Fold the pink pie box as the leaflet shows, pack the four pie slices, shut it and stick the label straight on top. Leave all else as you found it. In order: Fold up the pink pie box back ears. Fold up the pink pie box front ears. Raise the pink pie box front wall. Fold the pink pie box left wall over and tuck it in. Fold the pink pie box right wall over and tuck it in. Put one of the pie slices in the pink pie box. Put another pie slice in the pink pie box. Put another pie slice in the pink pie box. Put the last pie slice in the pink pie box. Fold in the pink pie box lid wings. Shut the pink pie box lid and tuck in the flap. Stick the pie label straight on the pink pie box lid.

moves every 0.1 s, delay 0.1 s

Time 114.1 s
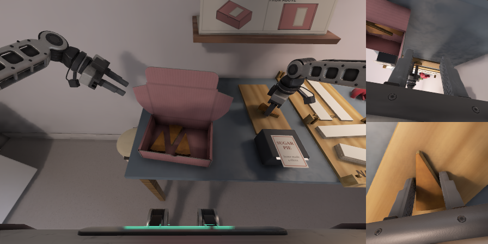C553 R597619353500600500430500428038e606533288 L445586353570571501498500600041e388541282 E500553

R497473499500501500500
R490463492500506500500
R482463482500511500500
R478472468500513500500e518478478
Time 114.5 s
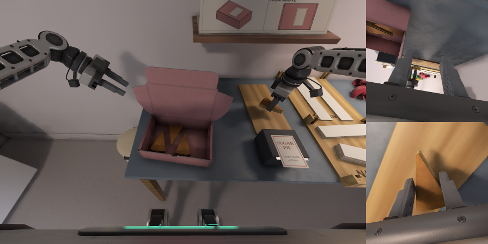C553 R594608351500600500426500433038e608528286 L445586353570571501498500600041e388541282 E500553

R478482457500513500500
R478488452500514501500
R476490452499514501500
R470492456499514500500
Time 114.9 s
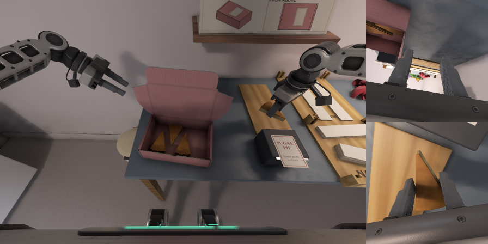C553 R584600333500600501414501449038e617521274 L445586353570571501498500600041e388541282 E500553

R463494463499515500500
R455497472499515501500e494494509
R450500480500515501500e486491521
R447502487500514500500
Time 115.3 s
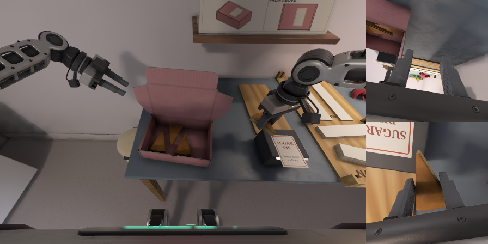C553 R567598318500600500405500469038e619520271 L445586353570571501498500600041e388541282 E500553

R446503492499514500500
R446504495499514501500
R446504496500513501500e462496536
R446504496500513501500
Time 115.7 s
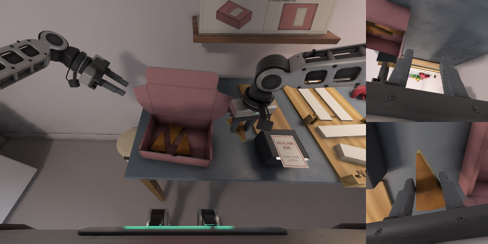C553 R544599315500600500401500489038e607518286 L445586353570571501498500600041e388541282 E500553

R446503496500513500500
R446505496500513500500
R450508498500513501500
R465519506500510501500
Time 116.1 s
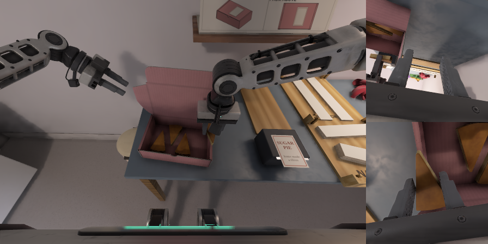C553 R520601313501600500400501508038e588518300 L445585353570571501498500600041e388541282 E500553

R482530514e476516511
R495534515500502500500e487518506
R501532513501501500500e494520503
R502528507e496516502
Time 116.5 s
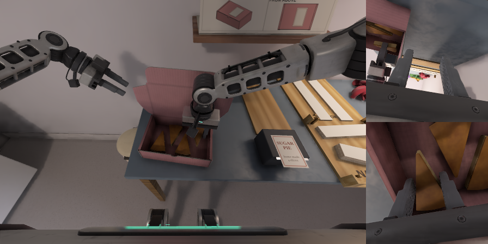C553 R513614318501600499401501515038e577525305 L445585353570571501498500600041e388541282 E500553

R501521503
R500512500
R500504500
hold
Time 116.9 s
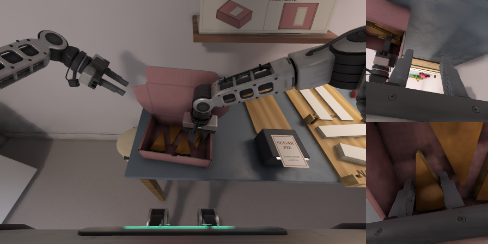C553 R513621319500600500401500515038e575530306 L445585353570571501498500600041e388541282 E500553

hold
R501500500500500500516 L501504485500501503500
R500498500 L503507470500502506500
R500486500 L503508464500503507500
R499472499 L503508465500503506500
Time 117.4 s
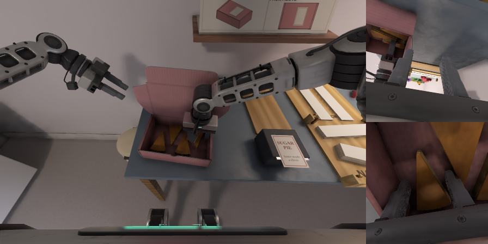C553 R514621319500600500401500515054e575530306 L446587346567574500499500600041e385541278 E500553

R494461495 L503509465500503506500
R489454489 L503509464500503507500
R487450487e498470498 L503508464500503507500e489492483
R487453487e497470497 L503507467500503506500
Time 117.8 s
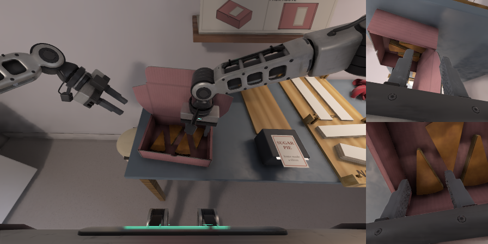C553 R511605317500600500401500515054e577522305 L447590331559580498504500600041e379539269 E500553

R492471491 L502504480500502504500
L501502493
hold
hold
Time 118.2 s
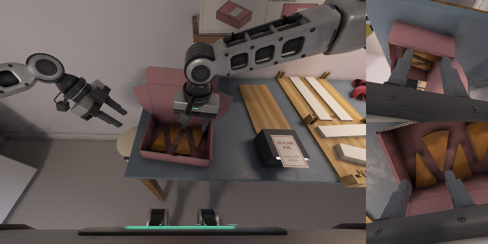C553 R508592313500600500401500515054e575514304 L448593322554584497506500600041e376537265 E500553

B499500499
B491500490
R500500500 B478500475
B469501466
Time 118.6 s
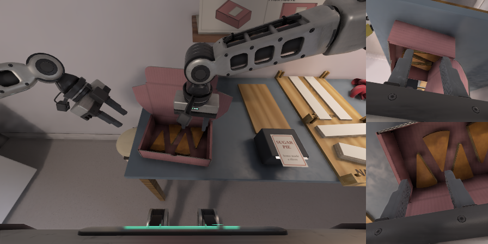C553 R508593313500600500401500515054e576514304 L448593322554584496506500600041e377537265 E500553

L501498498 B473501470
B486500485
hold
hold
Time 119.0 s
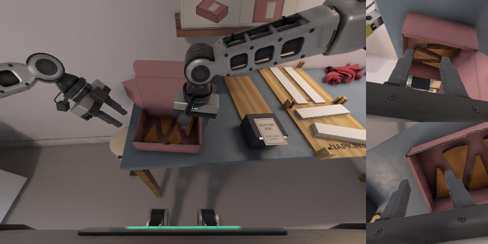C553 R508592313500600500401500515054e575514305 L448592322554584497506500600041e376538266 E500553

hold
hold
hold
R500496503503494496500 L500500500500500500518
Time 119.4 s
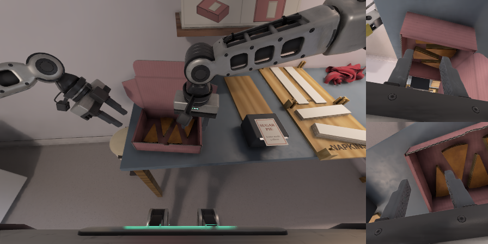C553 R508592313500600500401500515054e575514304 L448593322554584497506500600041e377538266 E500553

R500491506507488491500
R499489508509486489500
R499489508508486490500
R499489509508486490500
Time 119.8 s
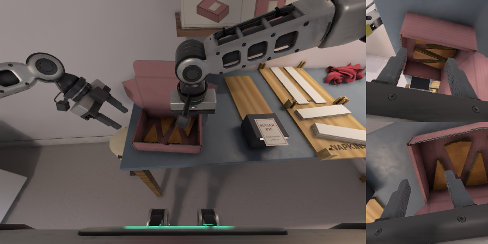C553 R508590315510599509401510502054e570511305 L448593322554584497506500600059e377537266 E500553

R499489509508486490500
R498489508509486489500
R498489508509486489500
R499489508508486490500
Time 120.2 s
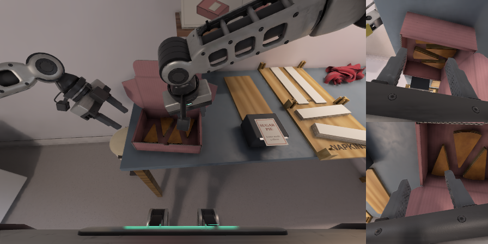C553 R507585319522595525405526483054e562505305 L448593322554584497506500600059e376537265 E500553

R499489509508486490500e484485495
R498488508508486490500e484486495
R497488508508485490500e485488495
R497488508508485490500
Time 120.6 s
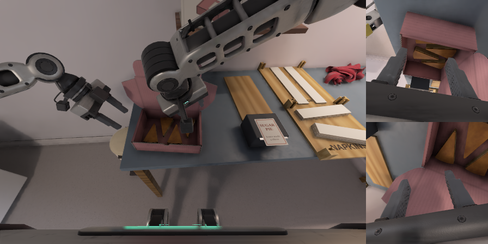C553 R506580323529587541416543468054e555500303 L448593322554584497506500600059e377537265 E500553

R497488508509486489500
R497488508509486489500
R497488508508486490500
R497488508508486490500
